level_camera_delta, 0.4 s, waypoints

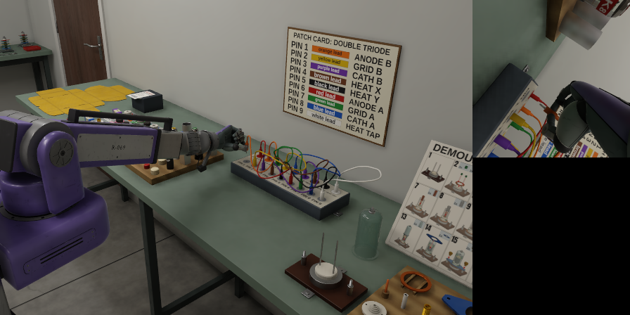R 51 604 1357, 98 17 -2, 2 4 100, 0, tips 18 38 103, 19 59 104, 7 33 70, -8 29 64, -17 31 56. Base. Camera 708, 0 43 90, 100 -1 0

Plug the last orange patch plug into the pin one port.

R502506501500500500500t501506497i501495496m500500500r500500499l500500501
